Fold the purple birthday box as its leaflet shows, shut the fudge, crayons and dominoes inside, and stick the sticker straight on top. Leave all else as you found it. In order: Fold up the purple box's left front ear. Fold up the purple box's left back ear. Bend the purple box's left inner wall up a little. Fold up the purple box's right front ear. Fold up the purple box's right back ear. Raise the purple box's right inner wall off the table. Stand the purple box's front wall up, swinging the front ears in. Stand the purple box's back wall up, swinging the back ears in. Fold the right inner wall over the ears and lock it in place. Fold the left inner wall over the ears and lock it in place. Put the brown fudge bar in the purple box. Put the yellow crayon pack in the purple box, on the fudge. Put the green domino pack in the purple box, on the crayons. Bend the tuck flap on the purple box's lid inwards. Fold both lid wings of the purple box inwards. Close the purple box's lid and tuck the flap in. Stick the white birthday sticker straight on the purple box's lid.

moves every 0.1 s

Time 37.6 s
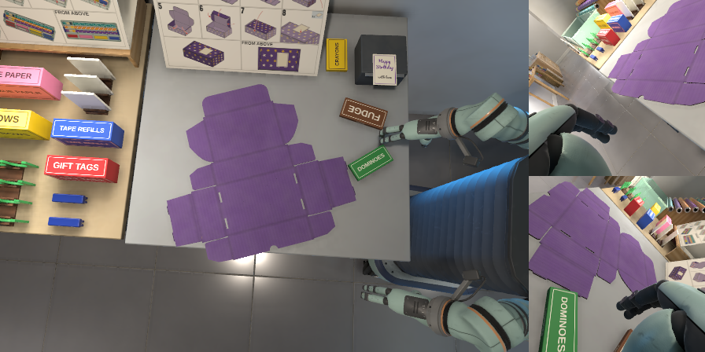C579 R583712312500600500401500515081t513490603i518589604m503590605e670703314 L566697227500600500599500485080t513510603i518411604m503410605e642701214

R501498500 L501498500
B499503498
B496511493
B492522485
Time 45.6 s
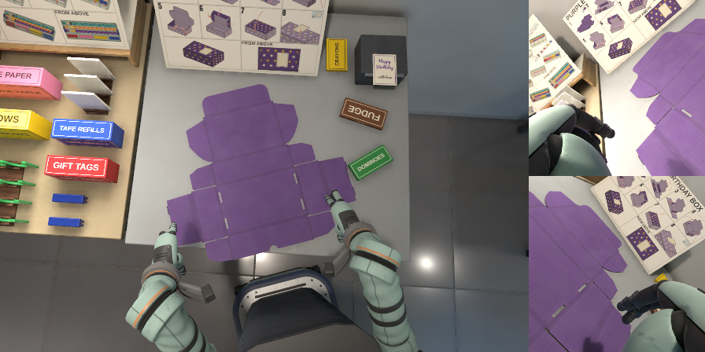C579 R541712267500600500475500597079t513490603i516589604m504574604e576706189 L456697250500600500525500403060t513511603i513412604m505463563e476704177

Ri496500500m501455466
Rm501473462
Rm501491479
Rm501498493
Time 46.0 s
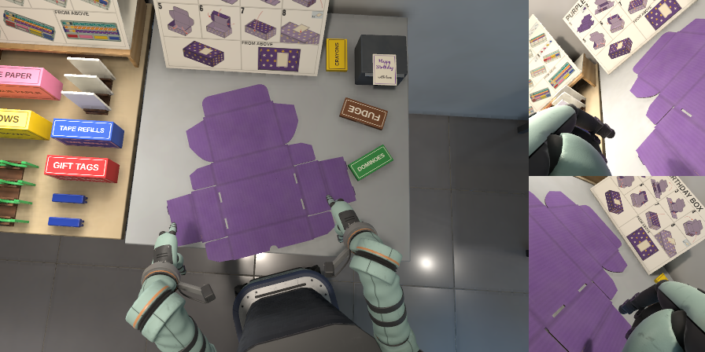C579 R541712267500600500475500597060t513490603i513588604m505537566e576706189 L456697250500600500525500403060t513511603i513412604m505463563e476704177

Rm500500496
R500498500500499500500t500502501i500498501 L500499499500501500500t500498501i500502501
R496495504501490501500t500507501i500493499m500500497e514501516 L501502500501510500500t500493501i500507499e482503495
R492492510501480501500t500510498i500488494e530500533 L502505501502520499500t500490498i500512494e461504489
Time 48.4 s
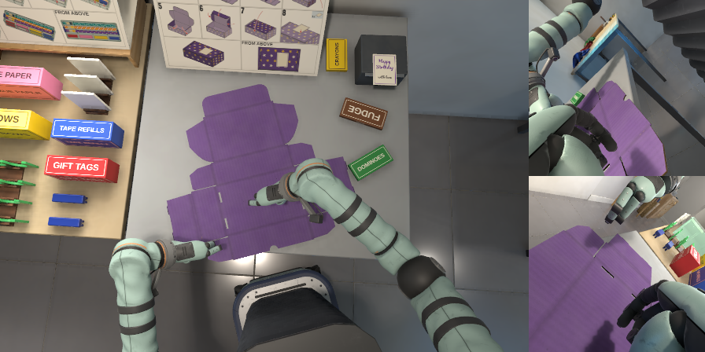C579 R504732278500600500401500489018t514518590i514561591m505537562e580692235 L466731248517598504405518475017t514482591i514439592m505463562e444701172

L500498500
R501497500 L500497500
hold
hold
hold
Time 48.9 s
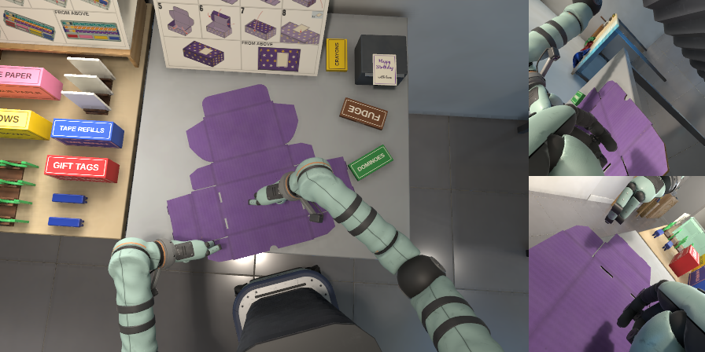C579 R504732279500600500401500489018t514518590i514561591m505537562e580692235 L466731248517598504405518475017t514482591i514439592m505463562e443701172

R500514499499499500500e501498504
R499528499e499498503
R500523499
R501512499
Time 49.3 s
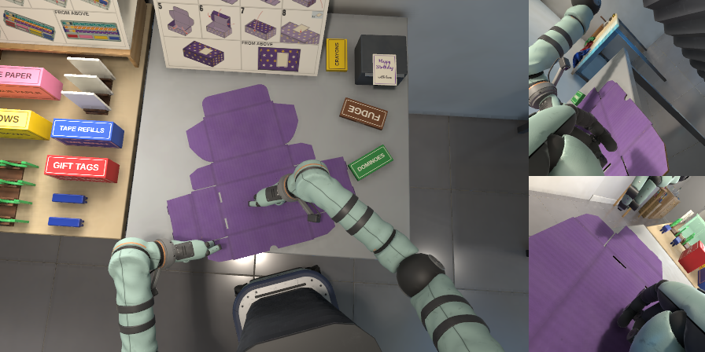C579 R504741279500600499401500488018t514518590i514561591m505537562e580691236 L466731248517598504405518475017t514482591i514439592m505463562e443701172

R501508499
R501509499e501499502
R501510499t499500501i499500502e501499502
R501509499i500501502
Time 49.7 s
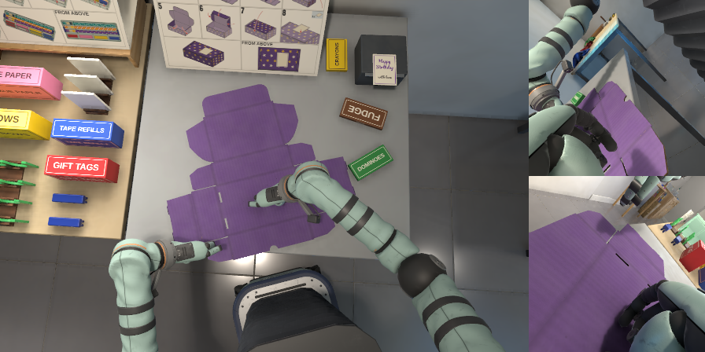C579 R504741279500600500401500488018t514518589i514561589m505537562e580691237 L466731248517598504405517475017t514482591i514439592m505463562e443701172

Rt500502501i500498501m500500499
Rt500505500i500496500m500500497
Rt500507500i500494500 L500501501
Rm500500497 L501509501499500503500
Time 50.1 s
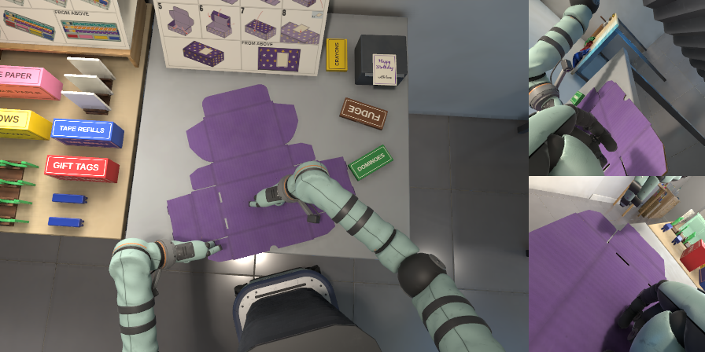C579 R504742279500600500401500488014t514520588i515558589m505537560e580691237 L466732248516599504405517475017t514482591i514439592m505463562e444701173

Ri500497501m500500497 L502517501499500505500
Rt501503502i500499502 L503518501499500505500
Rt501500502i500500502m500500497 L503516500499500505500
Ri499501502 L503512500499500504500
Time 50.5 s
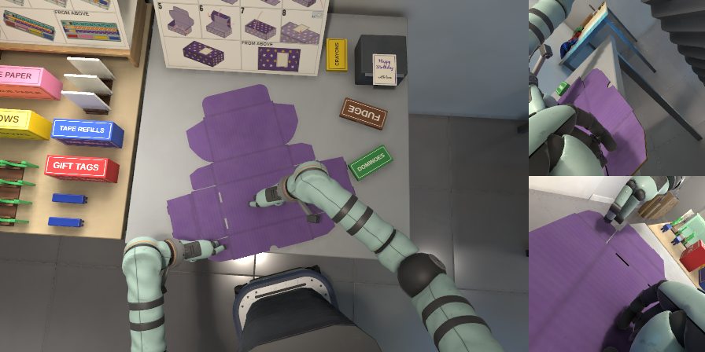C579 R503742279500600500401500488012t514522588i515557589m505537556e580691237 L467740248509600502404509475017t514482591i514439592m505463563e447702173

Rt500498502i499502502 L503509501499500503500
Rm500500501 L505504502500500500500
Rt500497502m500500502 L506501502501500497500i499499501
Ri499503503m500500503 L505499502502500492500
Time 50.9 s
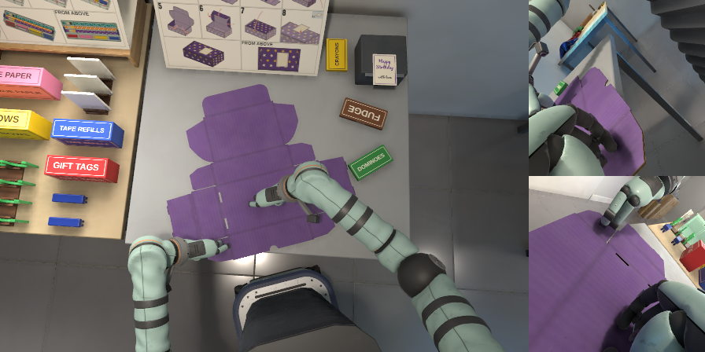C579 R503742279500600500401499488012t514522588i515557588m505537557e580691237 L469742249512599503404512475017t514482591i514441591m505463563e448702173

Rm500500503 L503497501503500487500i499497502
Rt500497503 L502496501505500484500i499497501
Rm500500502 L502496501505500483500t499499499i500499500e495499497
L503496501504500483500e495498499
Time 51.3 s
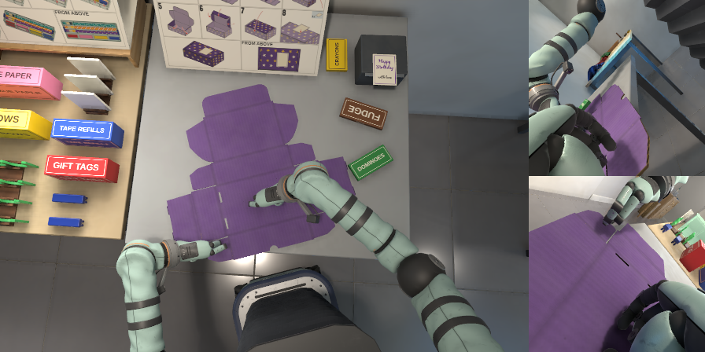C579 R503742279500600500401500488013t513521588i515556588m505537560e580691237 L470740249535593509410536477020t514483591i514438592m505463563e447702172

L503496501504500485500i500501500
Rm500500501 L504492501503500490500i500501500
L505487501t499497499
L507484502
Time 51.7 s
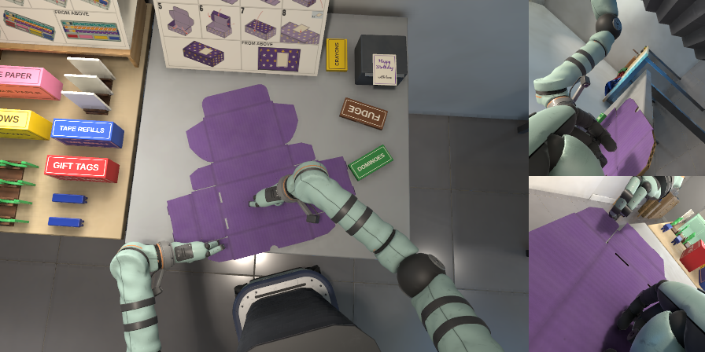C579 R503742279500600500401500488013t513521588i515556589m505536561e580691236 L470736249545588512414547478020t514484590i514439592m505463563e446702172

L510482503t499496499
L515480504499500500500
L522480506499500501500t499495499
L528487508498500507500t499496500
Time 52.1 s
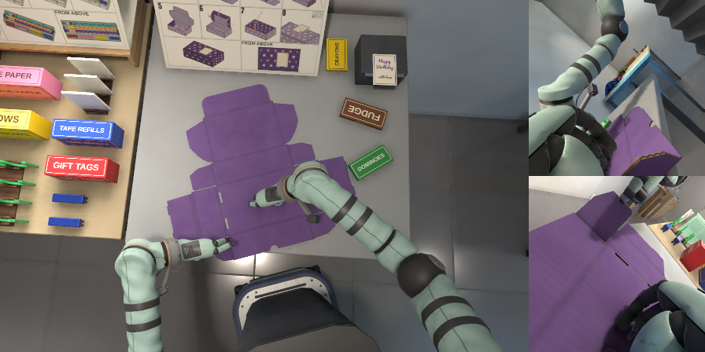C579 R503742279500600500401500488013t513521588i515556589m505536561e580691236 L477729251542590511413544478017t513481589i514439592m505463563e446702172

L530493508497500513500e512502509
L529500508496500516500e509500512
L528507508496500516500t500499501e501497514
L526514507497500511500t500500501e502498512
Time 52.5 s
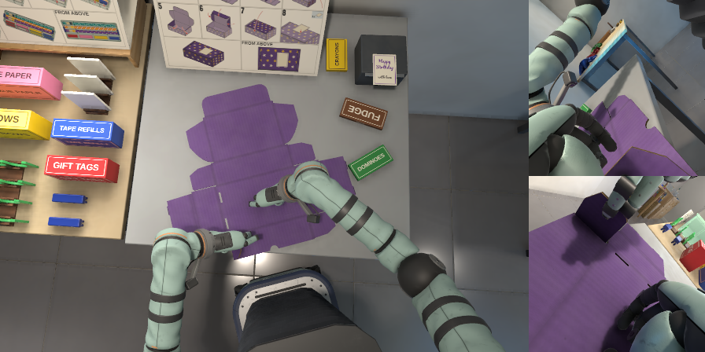C579 R503742279500600500401500488012t513521588i515556589m505536561e580691236 L489731254520598505405521476016t513480590i514439592m505463563e449702177

L523519506498500506500e503499509
L516519504e503499505
L509516502t501501500e500499502
L504509500e499500500
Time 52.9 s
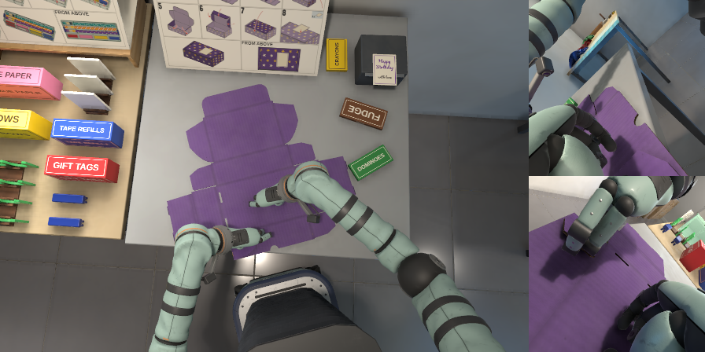C579 R503742279500600500401500488013t513521588i515556589m505536561e580691236 L496739255517599504405517475016t513481590i514439592m505463563e450701181

L500499500t501501500
L497481500t501501501
L495463501
L488460506500500500500t500501501
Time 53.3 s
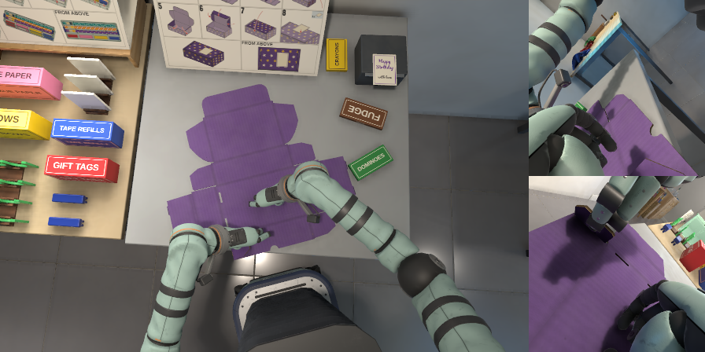C579 R503742279500600500401500488012t513521588i515556589m505536561e580691236 L494729256517599505405517475018t514482591i514439592m505463563e446700181

L481467514t500501500
L475480524
L471492531e493487525
L469498533
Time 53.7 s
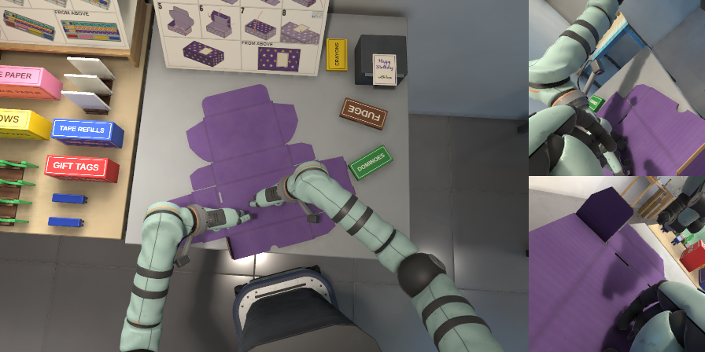C579 R503742279500600500401500488013t513521588i515556589m505536561e580691236 L482722267517598504405518476018t514482591i514439592m505463563e440694191

L469499533
L468499533
L468501532
L468506530
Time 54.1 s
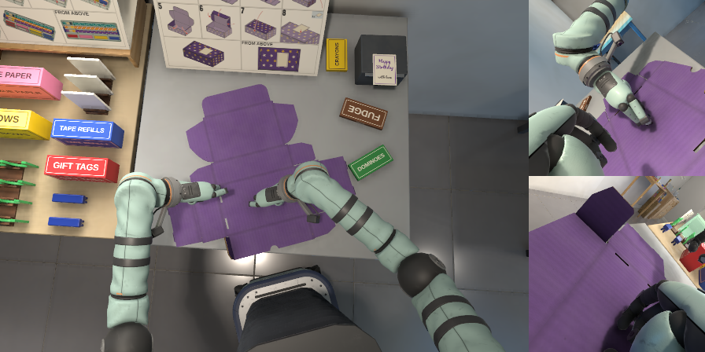C579 R503742279500600500401500488013t513521588i515556589m505536561e580691236 L468722282518598504405518476018t514482591i514439592m505463563e438686204

L468513528
L471518523
L474520520
L482515513
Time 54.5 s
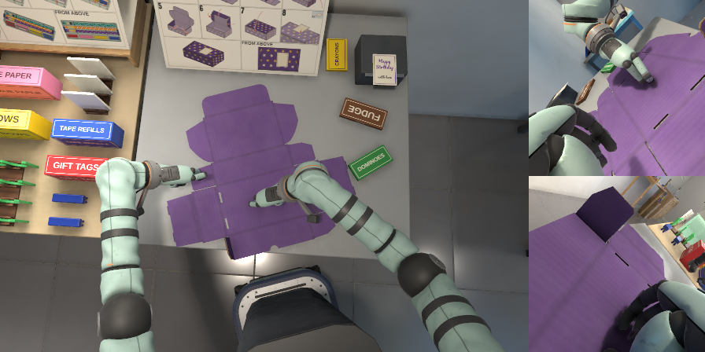C579 R503742279500600500401500488013t513521588i515556589m505536561e580691236 L456730291518598504405519476018t514482591i514439592m505463563e440673218

L493506504
hold
hold
L500501500500499501500
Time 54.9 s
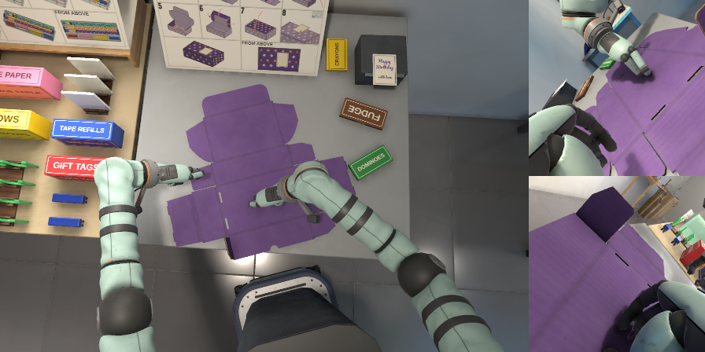C579 R503742279500600500401500488013t513521588i515556589m505536561e580691236 L454731292517598504405517475018t514482591i514439592m505463563e441670221

R502509499 L501508498502494504500
R502510499 L502514496504488506500
L503517495505486506500
L503517496505487506500
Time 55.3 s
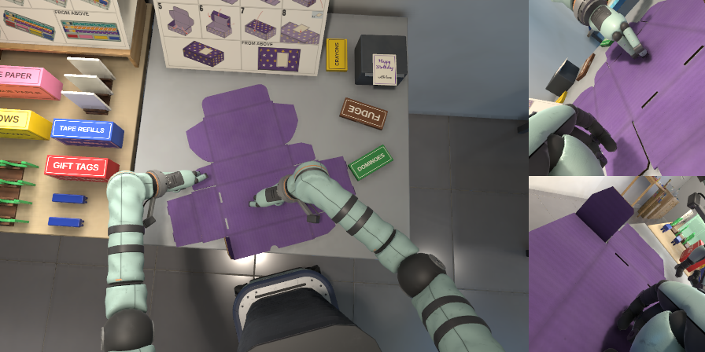C579 R503742279499600500401499488013t513521588i515556589m505536561e580691236 L455738290507599512409511460018t514482591i514439592m505463563e439681210

L504515499502492506500
L504512501500497504500
L506507501500500500500
L507502501501501497500
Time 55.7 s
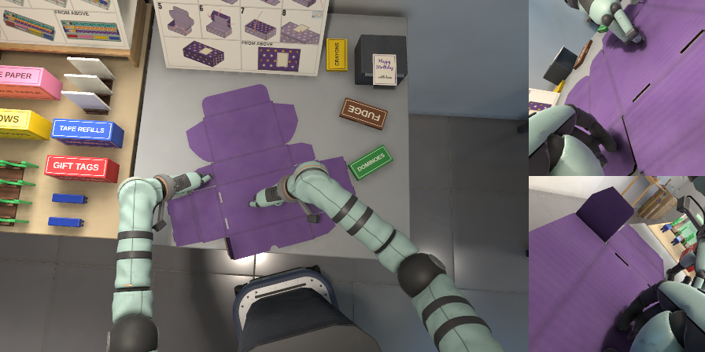C579 R503742279499600500401499488013t513521588i515556588m505536561e580691237 L457741291503599514411509456017t514482590i514441591m505463563e441684207

L506501501504501493500
L503499500506501488500i500498501
L502499500507502485500t500499500i500499500
L502499500508502484500
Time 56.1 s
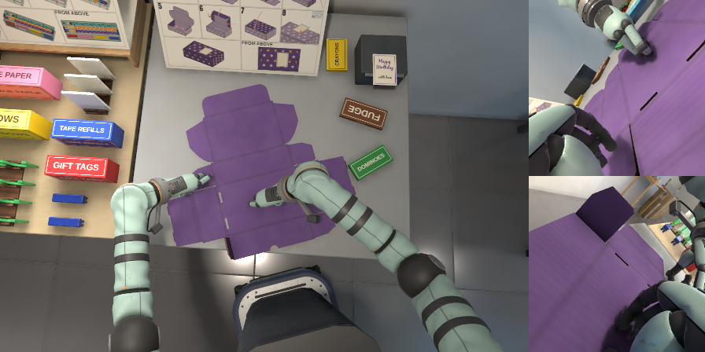C579 R503742279500600500401500488013t513521588i515556588m505536561e580691237 L458740291521595522413528459019t513483590i514439592m505463563e441685207

L503500500508502484500
L504500501507502485500
L505497501505502490500
L506494502t501497499
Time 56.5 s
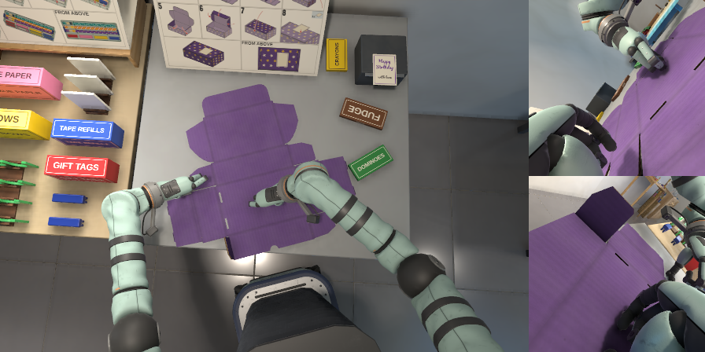C579 R503742279500600500401500488013t513521588i515556588m505536561e580691237 L458738291536589529418545464020t513484592i514439592m505463563e442684209

L508489503
L510484503
L514481503t502494498
L519481504499502499500
